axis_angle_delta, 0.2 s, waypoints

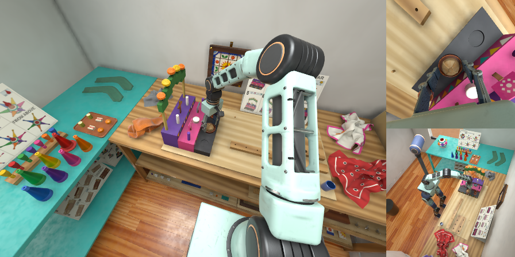R 540 232 86, 0 0 -100, -84 54 0, 68. Base. Camera -8 158 751, 59 19 -79, 30 -95 0

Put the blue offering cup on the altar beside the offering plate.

position: 0.0 0.0 0.2; rotation: -0.32 -0.21 -0.92 0.1
base: 0.0 0.0 0.0
